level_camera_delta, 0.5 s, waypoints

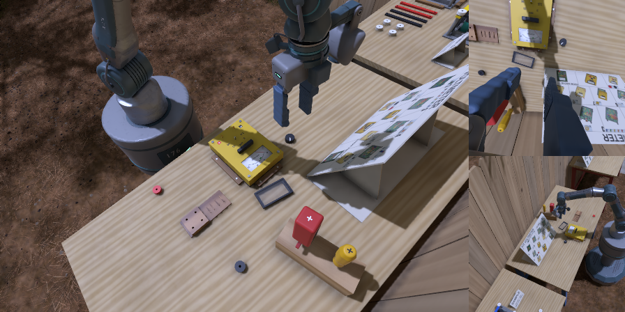R 96 415 380, 5 100 2, 86 -5 50, 46. Base. Camera 697, -11 84 54, 99 13 0

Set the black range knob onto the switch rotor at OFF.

R515531593502593496500 B500500500
